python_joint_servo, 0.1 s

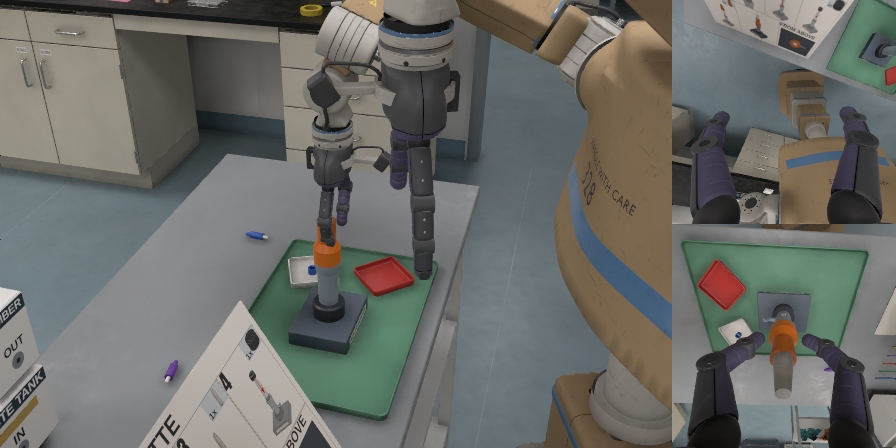R joints 120 26 -125 98 -65 24 91, 412 -246 202, -1 1 -100, 36 93 0, 43, tips 0 -31 146, 0 29 146. L joints 163 -2 -146 79 -58 80 -115, 370 176 481, 0 0 -100, 0 -100 0, 126, tips 0 75 146, 0 -74 147. Torso joints 586. Base. Camera 471 767 848, -5 -85 -53, -100 7 -2
right.servo_j([2.092, 0.449, -2.180, 1.719, -1.136, 0.411, 1.585])
right.gripper.move(0.043)
right.move_thumb(0.000, -0.031, 0.146)
right.move_index(0.000, 0.029, 0.146)
left.servo_j([2.838, -0.034, -2.555, 1.381, -1.013, 1.402, -2.006])
left.gripper.move(0.126)
left.move_thumb(0.000, 0.075, 0.146)
left.move_index(0.000, -0.074, 0.147)
torso.move(0.586)
base.move(0.000, 0.000, 0.000)

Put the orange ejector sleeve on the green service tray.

right.servo_j([2.059, 0.440, -2.202, 1.652, -1.119, 0.400, 1.534])
right.gripper.move(0.046)
right.move_thumb(0.000, -0.032, 0.146)
right.move_index(0.000, 0.032, 0.147)
left.servo_j([2.840, -0.033, -2.553, 1.384, -1.015, 1.402, -2.005])
